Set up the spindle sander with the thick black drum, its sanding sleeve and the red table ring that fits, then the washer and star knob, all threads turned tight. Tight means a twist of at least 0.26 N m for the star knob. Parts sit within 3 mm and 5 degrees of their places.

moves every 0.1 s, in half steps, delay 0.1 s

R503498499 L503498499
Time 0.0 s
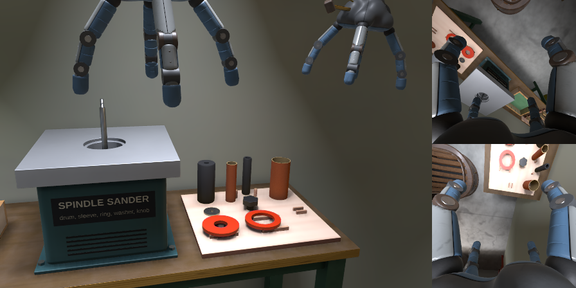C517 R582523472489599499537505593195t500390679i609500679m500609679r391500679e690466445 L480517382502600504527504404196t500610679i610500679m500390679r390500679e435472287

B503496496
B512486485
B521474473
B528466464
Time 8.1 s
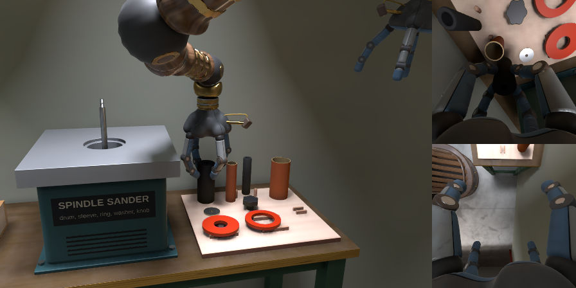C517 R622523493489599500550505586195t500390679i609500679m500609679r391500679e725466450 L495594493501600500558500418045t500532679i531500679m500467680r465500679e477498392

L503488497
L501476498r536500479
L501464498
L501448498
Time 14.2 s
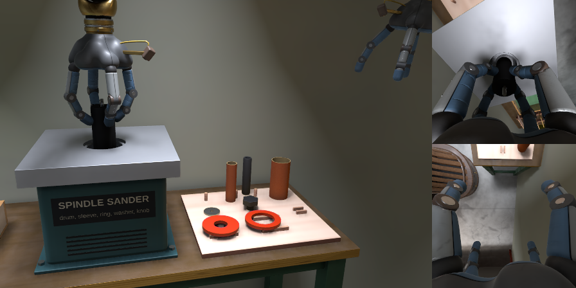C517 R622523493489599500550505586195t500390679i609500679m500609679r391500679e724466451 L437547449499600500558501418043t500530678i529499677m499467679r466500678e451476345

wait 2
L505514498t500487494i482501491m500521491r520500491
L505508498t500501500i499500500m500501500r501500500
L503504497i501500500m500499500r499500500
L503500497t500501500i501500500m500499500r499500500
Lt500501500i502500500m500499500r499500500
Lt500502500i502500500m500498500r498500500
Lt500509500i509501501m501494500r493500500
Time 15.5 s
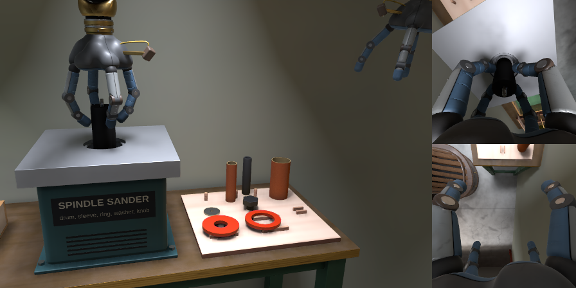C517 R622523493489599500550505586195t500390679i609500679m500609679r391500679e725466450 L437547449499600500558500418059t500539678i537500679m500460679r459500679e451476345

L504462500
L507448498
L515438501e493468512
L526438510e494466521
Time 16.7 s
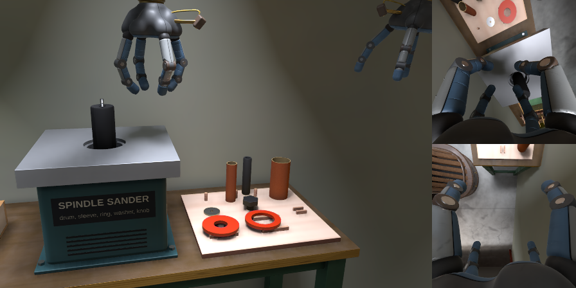C517 R622523493489599500550505586195t500390679i609500679m500609679r391500679e725466450 L466531463499600500558500419070t500544678i544500679m500455679r455500679e452471359

L592538540
L592540540
L590542539e530522563
L591544537
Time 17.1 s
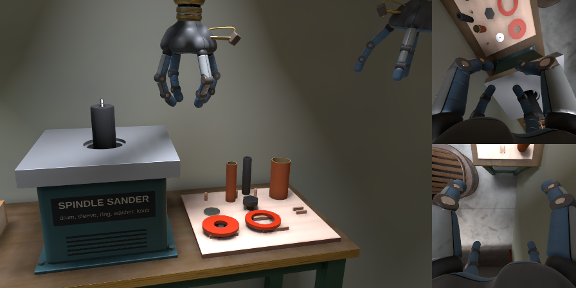C517 R622523493489599500550505586195t500390679i609500679m500609679r391500679e725466450 L486540472499600500558500419070t500544678i544500679m500455679r455500679e457477372

L588542538
L588544538
L589548536e544526564
L589548536e547524563
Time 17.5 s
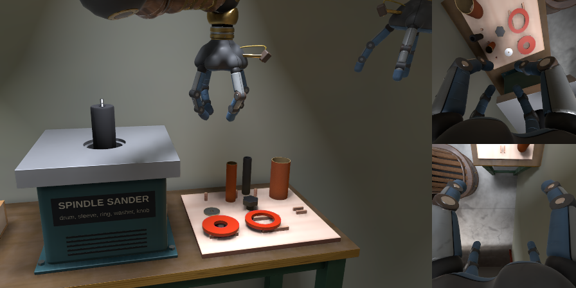C517 R622523493489599500550505586195t500390679i609500679m500609679r391500679e725466450 L505550482499600500558500419070t500544678i544500679m500455679r455500679e465483385

L588548538e551526562
L586548537501500498500e554526559
L587550535e559526559
L583550536e560526555
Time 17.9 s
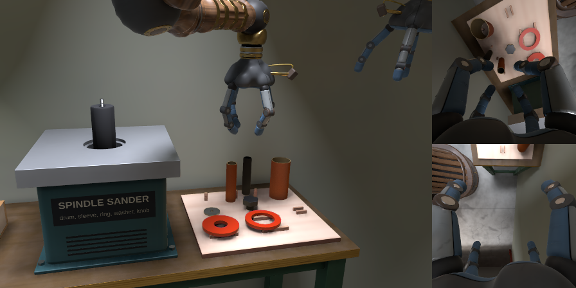C517 R622523493489599500550505586195t500390679i609500679m500609679r391500679e725466450 L527563492500600499558499419070t500544678i544500679m500455679r455500679e478489402

L581550535e561522553
L574546530
L563538526
L547530518
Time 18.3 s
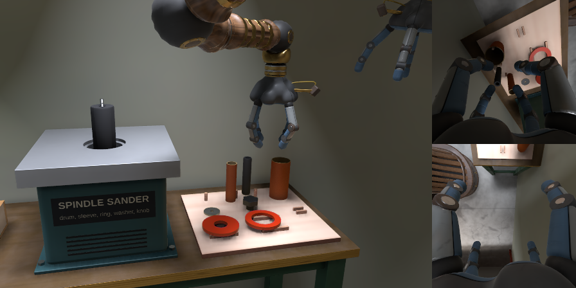C517 R622523493489599500550505586195t500390679i609500679m500609679r391500679e725466450 L542573499500600499558499419070t500544678i544500679m500455679r455500679e488493410

L532522512
L519512507
L510504502
L503500499
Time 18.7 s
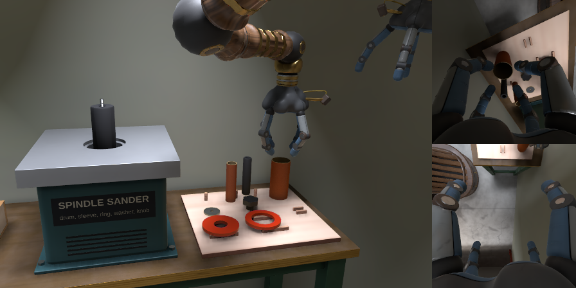C517 R623523493489599500550505586195t500390679i609500679m500609679r391500679e725466450 L550579503500600499558499419070t500544678i544500679m500455679r455500679e495496414

hold
hold
hold
hold
hold
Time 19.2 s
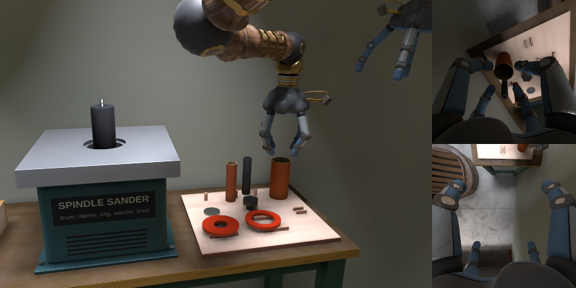C517 R622523493489599500550505586195t500390679i609500679m500609679r391500679e725466450 L550579503500600500558500419070t500544678i544500679m500455679r455500679e495496414

hold
L499500497
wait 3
L501508496
L501520498
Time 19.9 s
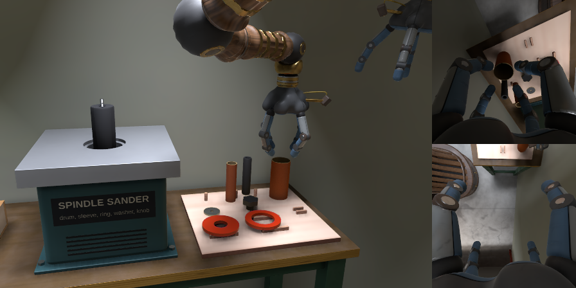C517 R622523493489599500550505586195t500390679i609500679m500609679r391500679e725466450 L550580503500600500558500419070t500544678i544500679m500455679r455500679e495496414

L501534498
L499544497e516514504
L499546497e518514505
L501542498t500498500i498500500m500504499r503500500e518514503
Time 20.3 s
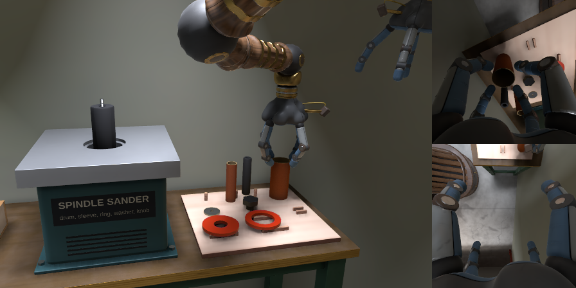C517 R622523493489599500550505586195t500390679i609500679m500609679r391500679e725466450 L549588503500600499558499419070t500544678i544500679m500455679r455500679e497499414

L501530498t500496500i495500500m500506499r505500500
L501516498m500506500r505500500
L501506498t500496500i495500500m500505500r505500500
Lt500496500i495500500m500504500r505500500
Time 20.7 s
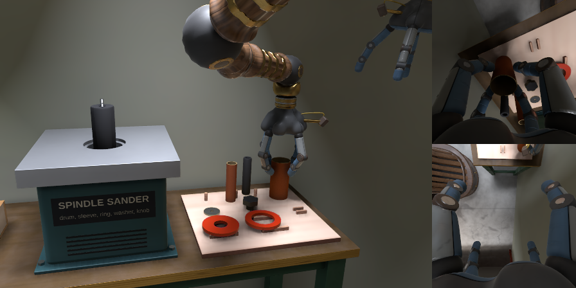C517 R622523493489599500550505586195t500390679i609500679m500609679r391500679e725466450 L549594503500600500558499419061t500541678i540500679m500460679r460500679e499501414

Lt500496500i495500500m500505500r505500500
Lt500496500i495500500m500505500r505500500
Lt500496500i495500500m500505500r505500500
Lt500501500i499500499m500501499r501500499
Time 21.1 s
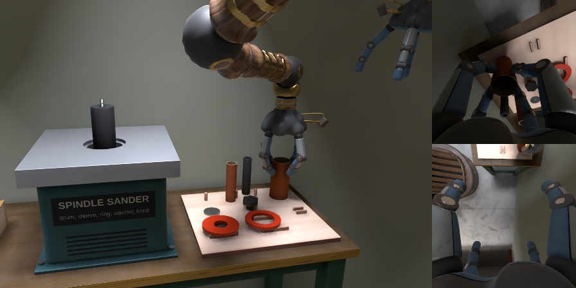C517 R622523493489599500550505586195t500390679i609500679m500609679r391500679e725466450 L549595503500600500558500419052t500536679i536500679m500464679r464500679e499502413

Lt500497499i494500497m500507497r507500497
Lt500493497i488500495m500512495r512500495
Lt500490496i485500494m500515494r516500494
L501494498
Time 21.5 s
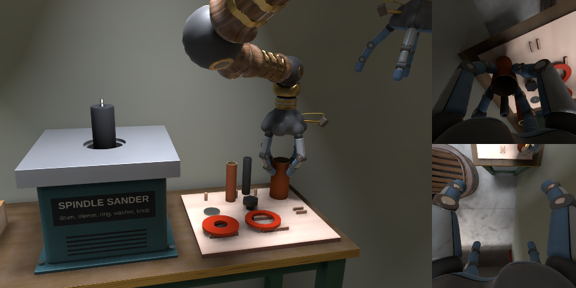C517 R622523493489599500550505586195t500390679i609500679m500609679r391500679e725466450 L550595503500600500558500419050t500535678i534500678m500466678r466500679e499502413

L501490498
L501478498
L499466497r514499494
L495452496
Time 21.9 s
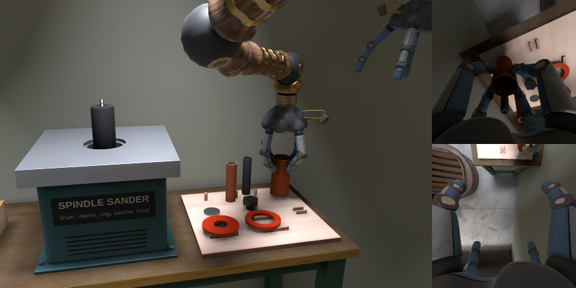C517 R622523493489599500550505586195t500390679i609500679m500609679r391500679e725466450 L550591503500600500558500418050t500535678i534500678m500466678r466500679e498501413

L492440493e483474504
L483428489e474468501
L472422485e468468494
L457420477e460468482
